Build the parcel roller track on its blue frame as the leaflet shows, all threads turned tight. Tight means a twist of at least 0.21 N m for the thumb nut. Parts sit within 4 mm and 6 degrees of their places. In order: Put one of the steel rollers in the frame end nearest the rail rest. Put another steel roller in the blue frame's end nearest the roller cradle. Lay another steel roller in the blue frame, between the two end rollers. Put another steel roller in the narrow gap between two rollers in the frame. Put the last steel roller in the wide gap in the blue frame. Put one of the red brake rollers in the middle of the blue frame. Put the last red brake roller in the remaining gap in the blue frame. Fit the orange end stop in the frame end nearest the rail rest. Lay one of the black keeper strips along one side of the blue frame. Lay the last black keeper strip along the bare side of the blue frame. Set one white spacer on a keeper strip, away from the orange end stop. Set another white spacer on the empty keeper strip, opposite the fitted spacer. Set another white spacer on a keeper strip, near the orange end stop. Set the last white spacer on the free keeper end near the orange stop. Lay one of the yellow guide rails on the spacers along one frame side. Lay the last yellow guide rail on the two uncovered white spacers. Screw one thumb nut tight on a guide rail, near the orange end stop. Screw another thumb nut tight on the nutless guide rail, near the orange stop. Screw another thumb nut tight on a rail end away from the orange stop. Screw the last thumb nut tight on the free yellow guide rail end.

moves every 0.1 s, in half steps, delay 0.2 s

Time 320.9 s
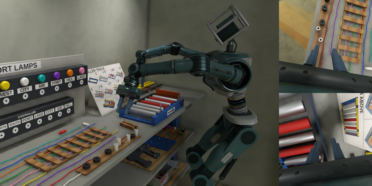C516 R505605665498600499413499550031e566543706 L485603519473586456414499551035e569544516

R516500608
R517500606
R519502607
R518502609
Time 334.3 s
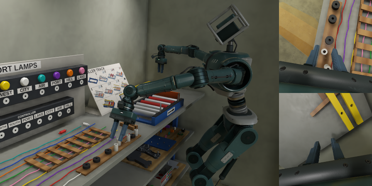C516 R550604796499600499443500582031e610551750 L481624492473586456414499551035e568557514

hold
hold
hold
L500522500
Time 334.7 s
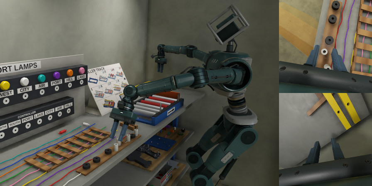C516 R550604797499600499443500582031e608551749 L481624492473586456414499551035e568557514

L499546502
L499552502
L500542500
L502524501
hold
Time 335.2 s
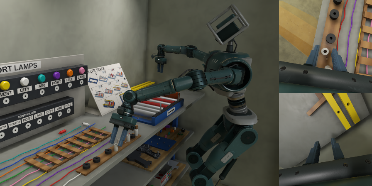C516 R549604797499600500443500582031e608551749 L481631493473586456414499551035e567561516

L500500500
L501500498500500500473
L500500500
hold
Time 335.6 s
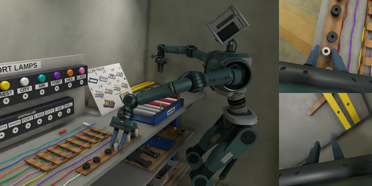C516 R550604797499600499443500582031e608551749 L481634493473586456414499551035e567562516

hold
hold
hold
hold
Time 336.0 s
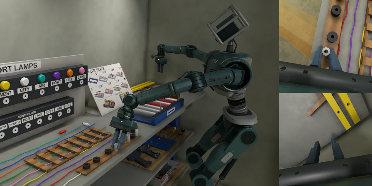C516 R550604797499600499443500582031e608551749 L481635493473586456414499551018e567562516

hold
L500466500
L500430500
L500402500e510450489
L502396507e512448491
L501404532500504500500e513450494
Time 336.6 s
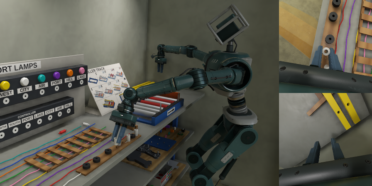C516 R549604797499600500443500582031e608551749 L481625493473586456414499551018e568559514

L504420561500508500500
L505450587500510500500
L504476606500512500500
L505494615501514498500
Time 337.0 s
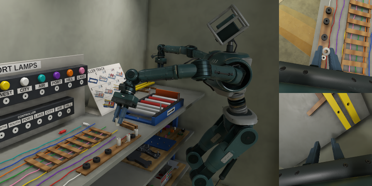C516 R550604797499600499443500582031e608551749 L481605502471585457416498554018e571548513

L505496615501514498500
L505496615500512500500
L505496615500512500500e478482537
L505496615500514500500
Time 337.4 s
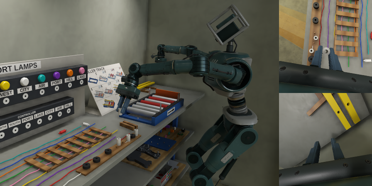C516 R549604797499600500443500582031e608551749 L483603526467585460422499562018e569544516

L506496613500514500500
L505496615500514500500
L507496615500514500500
L507496615501514498500
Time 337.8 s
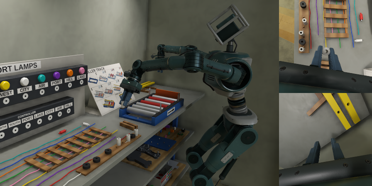C516 R549604797499600500443500582031e608551749 L484602550463585463428499570018e564541525

L505496615503514499500e475492563
L506496613502514501500e477490568
L506494613500512500500
L506494613500514500500
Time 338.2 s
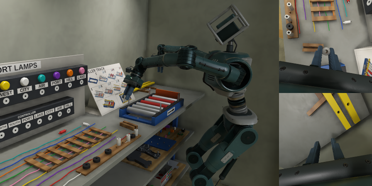C516 R549604797499600500443500582031e608551749 L486602575460585467436499577018e558540537

L507494615500514500500
L507496615500514500500
L507498611500514500500
L505514587500510500500
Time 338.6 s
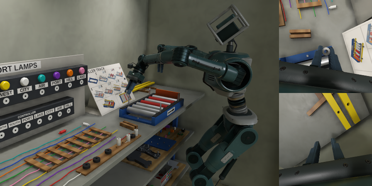C516 R549604797499600500443500582031e608551749 L488600600457585471444500583018e554539553

L504530561501508503500
L502534530
L500528511
L499516502
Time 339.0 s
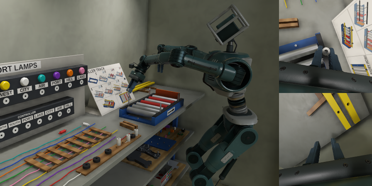C516 R549604797499600500443500582031e608551749 L489604617454585474450499587018e553543568

hold
hold
L501500498
L499502497499500497500
L497504497
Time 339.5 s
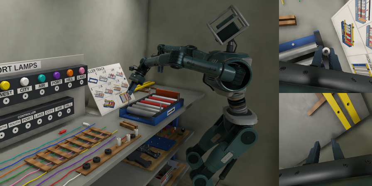C516 R550604797499600499443500582031e608551749 L489607617454585475450499587018e552545569

L498508499
L500510500
L500512500
L500510500
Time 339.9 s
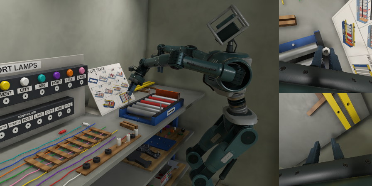C516 R549604797499600500443500582031e608551749 L488608617455586474450500587018e552545569

hold
hold
L499512497
L497520497
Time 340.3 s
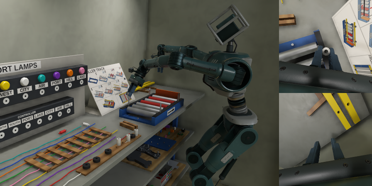C516 R549604797499600500443500582031e608551749 L488610617455586474450500587018e552546569

L500518500
L505508504
L504508501
L500508500
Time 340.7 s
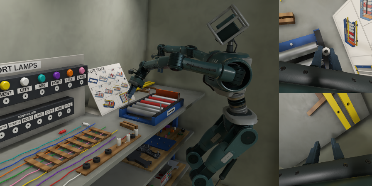C516 R550604797499600500443500582031e608551749 L488612617455585474450500587018e552548569

L499504497
hold
hold
hold
